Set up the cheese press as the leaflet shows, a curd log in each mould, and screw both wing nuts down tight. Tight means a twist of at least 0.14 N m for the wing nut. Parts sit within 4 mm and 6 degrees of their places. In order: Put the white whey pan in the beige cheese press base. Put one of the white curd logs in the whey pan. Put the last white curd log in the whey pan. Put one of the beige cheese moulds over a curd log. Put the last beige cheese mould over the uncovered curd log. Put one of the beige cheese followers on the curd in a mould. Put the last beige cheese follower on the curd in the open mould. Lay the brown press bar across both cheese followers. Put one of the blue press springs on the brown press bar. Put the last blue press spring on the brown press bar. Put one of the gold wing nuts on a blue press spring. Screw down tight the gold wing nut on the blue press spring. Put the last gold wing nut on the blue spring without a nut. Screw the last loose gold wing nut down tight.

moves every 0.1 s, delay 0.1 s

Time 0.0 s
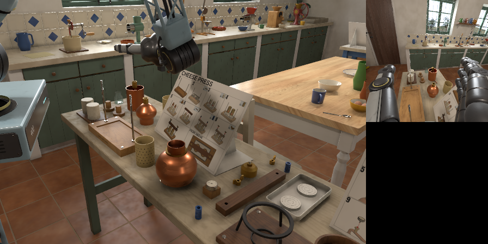C525 R470542500456508590590499544152t500408676i530590678m500590678r470590678e458433409

hold
R505497497t500503500i500497500m500497500r500497500
R512494492t500507500i500493500m500493500r500493500
R523499484496503501500t500510500i500490500m500490500r500490500
R534510477490507502500t500510499i500490499m500490499r500490499
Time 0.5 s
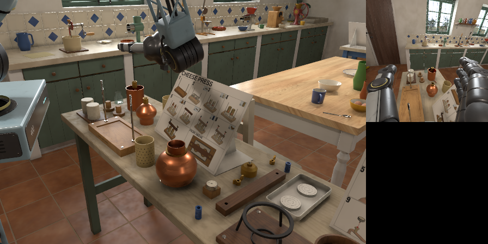C525 R476541497458510590590500543145t500414677i530583679m500583679r470583679e458432407

R539520473487509503500t500507500i500499500m500499500r500499500
R541525472485510503500t500504502i500498501m500498501r500498501
R541527472484511503500t500496500i500498500m500498500r500498500
R540526473484512503500t500499499
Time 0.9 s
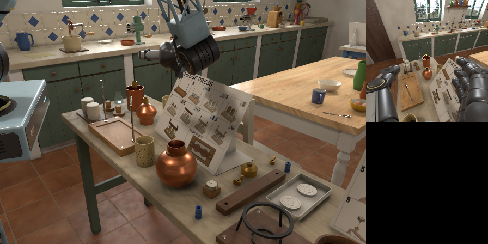C525 R493551485470527591595512528135t500419677i530578679m500578679r470578679e459433404

R540526473484511503500t500502498i500497499m500497499r500497499
R540527474484511503500t500504499i500498499m500498499r500498499
R540527474484511503500i500499500m500499500r500499500
R540527474484512503500t500510502i500494501m500494501r500494501
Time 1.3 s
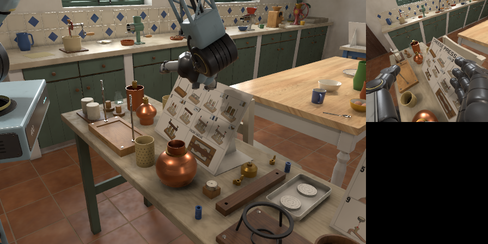C525 R509561475481543588597520511130t500421676i530575678m500575678r470575678e460434403

R540527474484511503500t500501500i500500501m500500501r500500501
R540527474483511503500t500502500i500499500m500499500r500499500e507506512
R541527474483511503500t500497499i500502499m500502499r500502499
R541527475483511502500
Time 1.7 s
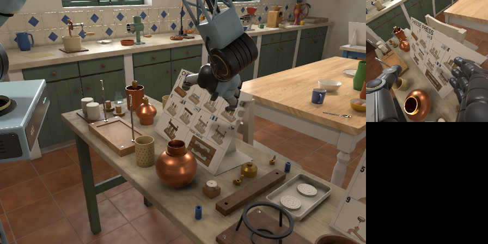C525 R528574463492564577596526488125t500425676i530573678m500573678r470573678e465438407

R541527474484511502500
R540527474484512503500i500501500m500501500r500501500
R540527475483512503500
R541528476483511503500
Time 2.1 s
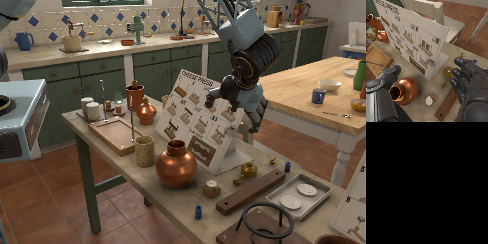C525 R546586451500579561591526466128t500423676i530574678m500574678r470574678e471444413

R541528476484511502500
R541528475484511502500e517526529
R541527475483511503500e518530533
R541528477483511503500e520534533
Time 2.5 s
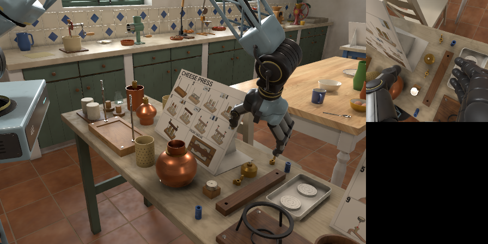C525 R564598440504591541583520447128t500423676i530575678m500575678r470575678e479455424

R542529476483511503500e521538532
R541529475483511502500e521544532
R540530477484511502500e521549530
R538532478484510502500
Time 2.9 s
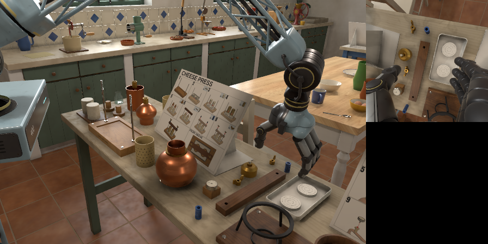C525 R582610429504598519572510431128t500423676i530575678m500575678r470575678e488474436

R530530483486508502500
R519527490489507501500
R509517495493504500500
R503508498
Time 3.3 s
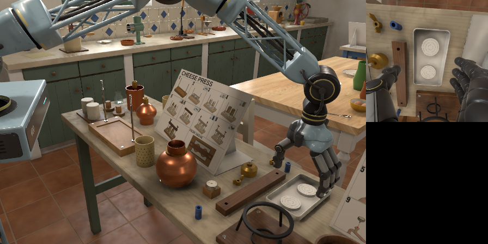C525 R591621424502600503564501424128t500423676i530575678m500575678r470575678e494490442

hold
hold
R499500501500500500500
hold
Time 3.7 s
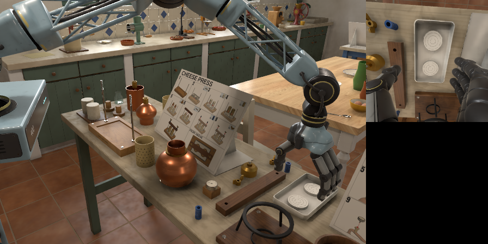C525 R591621424503600502564500424128t500423676i530575678m500575678r470575678e494491443

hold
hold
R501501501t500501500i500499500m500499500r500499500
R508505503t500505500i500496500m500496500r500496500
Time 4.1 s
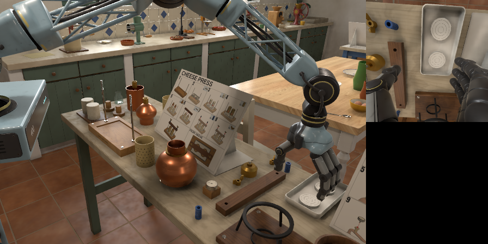C525 R591621424503600502564500424128t500423676i530575678m500575678r470575678e494491443

R517512504500501500500t500505500i500495500m500495500r500495500
R525521505i500495500m500495500r500495500
R528526506t500503500i500494500m500494500r500494500
R520525502i500494500m500494500r500494500
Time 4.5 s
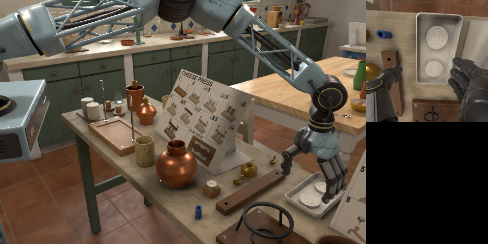C525 R601629426502600502564500423117t500428676i530569678m500569678r470569678e499504441

R509521499t500502500i500494500m500494500r500494500
R502514499t500503500i500494500m500494500r500494501
R500514500502500500500t500504500i500494500m500494500r500493501
Rt500504500i500494500m500493501r500492501
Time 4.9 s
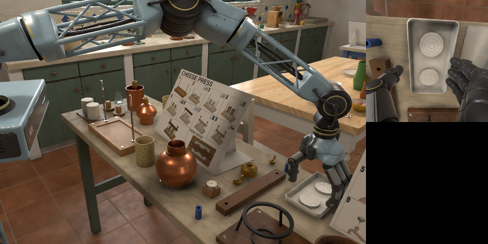C525 R603632426505600499563496422108t500430676i530562677m500562677r470562677e500508441

Rt500505500i500493500m500493501r500492501
Rt500505500i500493501m500493501r500492502
R498512502t500505500i500493501m500493501r500492502
Rt500505500i500494501m500493501
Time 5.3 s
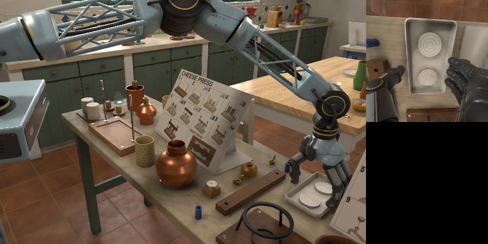C525 R604632425506600498563495422100t500435676i530558678m500559677r470559677e500508441

Rt500505500r500493501
Rt500505500i500494500m500494501r500493501
R497511503t500499500i500504500m500502501r500502501
R499504504t500494500i500509500m500507501r500506502
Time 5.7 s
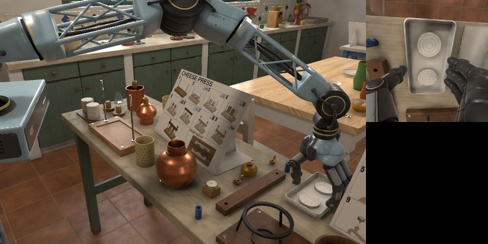C525 R604632425506600498563495423097t500439676i530557678m500559677r470559677e500508441

R502498505504500503500t500489500i500514500m500511501r500511502
R509499506503499502500t500491500i500513500m500512500r500511501
R513504505501499500500i500505500m500510500r500509500
R510509503t500498500m500502500r500503500
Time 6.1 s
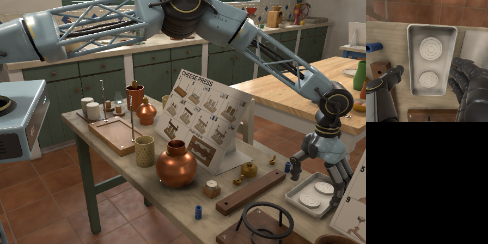C525 R607632428504600499564497423119t500430676i530571678m500572678r470571678e501511440

R505511500501500500500i500498500m500497500r500498500
R502507498
R500503499
hold
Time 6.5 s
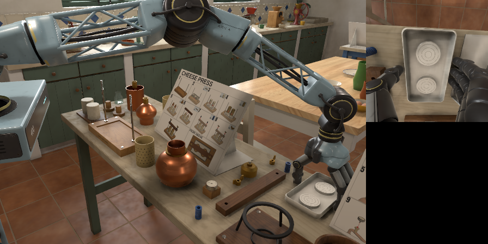C525 R608635427504600500564497423117t500429676i530570678m500569678r470570678e502514438

Rr500499500
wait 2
Rt500503500i500496500m500497500r500498500
Rt500505500i500494500m500495500r500496500
Rr500496500
Ri500494500m500495500r500496500
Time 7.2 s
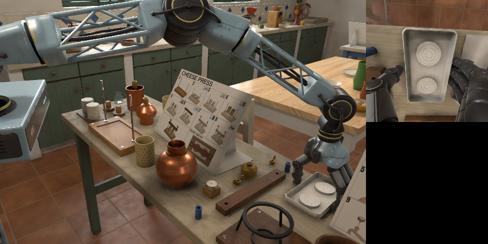C525 R608635428504600500564497423111t500431676i530566678m500566678r470567678e502514438

Rt500502500i500494500m500495500r500496500
Rt500499500i500499500m500495500r500496500
Rt500498500m500501500r500496500
R499498501m500501500r500495500
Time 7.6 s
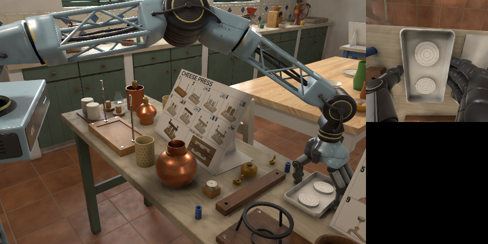C525 R608635428504600500564498423108t500431676i530563678m500563678r470563678e502514438

R497489504t500505500i500497500m500498500r500499500e495491508
R494476508t500512500i500494500m500494500r500497500
R493461509t500517500i500491500m500491500r500495500
R493451508t500517500i500490500m500491500r500492500
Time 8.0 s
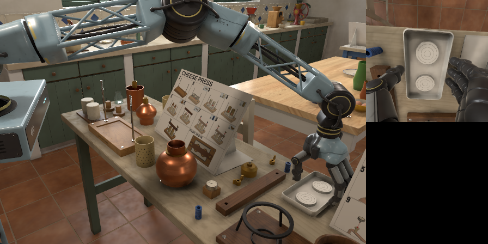C525 R606629430505600500564497423099t500437676i530559678m500560678r470561678e499506442

R496446505t500513500i500492500m500492500r500492500
R498458502t500493500i500499500m500499500r500499500
R500481500t500493500i500498500m500498500r500498500
Rt500497500i500495500m500495500r500496500
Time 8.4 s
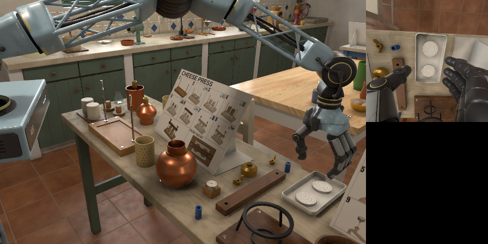C525 R605611432505600500563497423080t500448676i530552678m500552678r470554678e496496443

Rt500504499m500495500
Rt500504500i500495500m500495500r500495500
Rt500505500i500495500m500495500r500495500
Rt500505500i500495500m500495500r500495500
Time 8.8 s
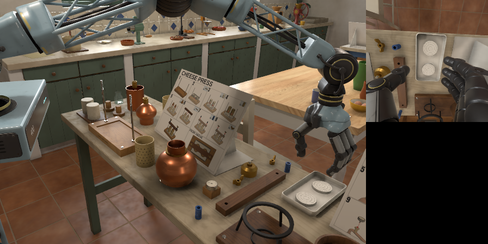C525 R605610432504600500564497423078t500446676i530547678m500548678r470550678e496496443

Rt500505500i500495500m500495500r500495500
Rt500505500i500495500m500495500r500495500
Rt500505500i500495500m500495500r500495500
Rt500505500i500495500m500495500r500495500
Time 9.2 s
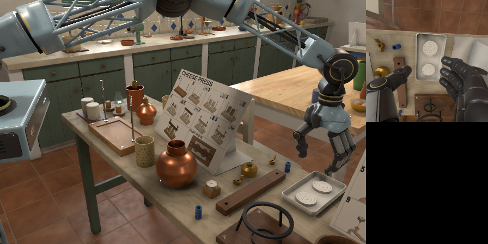C525 R605610432504600500564497423067t500451676i530541678m500542678r470544678e496496443

Rt500505500i500495500m500495500r500495500
Rt500505500i500495500m500495500r500495500
Rt500505500i500495500m500495500r500495500
Rt500505500i500495500m500495500r500495500
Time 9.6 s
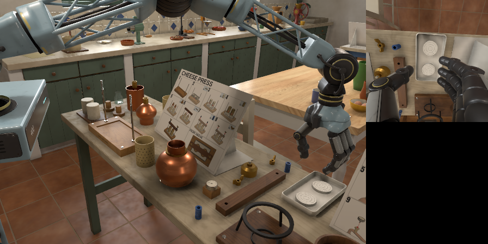C525 R605610432504600500564497423056t500456676i530535678m500536678r470538678e496496443

Rt500505500i500495500m500495500r500495500
Rt500505500i500496500m500495500r500495500
Rt500505500i500496500m500495500r500495500
Rt500505500i500496500m500495500r500495500
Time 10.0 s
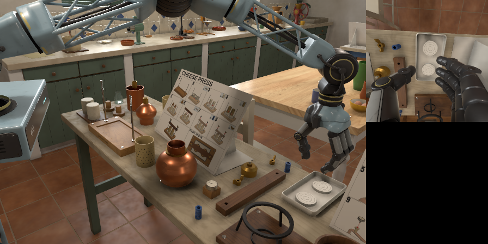C525 R605610432504600500564497423045t500462676i530530678m500530678r470532678e496496443

Rt500505500i500496500m500495500r500495500
Rt500505500i500496500m500495500r500495500
Rt500505500i500496500m500495500r500495500
Rt500505500i500496500m500495500r500495500
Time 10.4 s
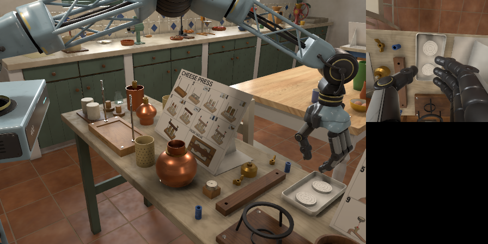C525 R605610432504600500564497423034t500467676i530525678m500525678r470527678e496496443

Rt500505500i500496500m500495500r500495500
Rt500505500i500496500m500495500r500495500
Rt500505500i500496500m500495500r500495500
Rt500505500i500496500m500495500r500495500
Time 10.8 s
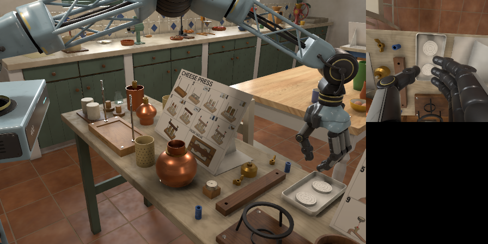C525 R605610432504600500564497423023t500473676i530521678m500519678r470521678e496496443

Rt500505500i500496500m500495500r500495500
Rt500505500i500496500m500495500r500495500
Rt500505500i500496500m500495500r500495500
Rt500505500i500496500m500495500r500494500
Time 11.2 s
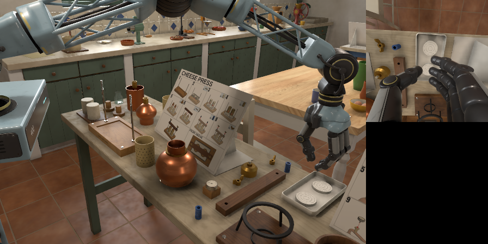C525 R605610432504600500564497423011t500478676i530516678m500513678r470515678e496496443

Rt500505500i500496500m500495500r500494500
Rt500505500i500496500m500496500r500494500
Rt500505500i500496500m500497500
Rt500501500i500502500m500506500r500505500
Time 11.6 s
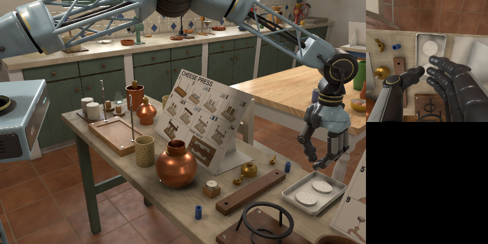C525 R605610432504600500564497423002t500483676i530512678m500508678r470509678e496496443

R500501500t500496500i500506500m500510500r500510500
R500502500t500492500i500510500m500513500r500513500
R500503499t500489500i500512500m500513500r500512500
R500503499t500488500i500512500m500512500r500512500
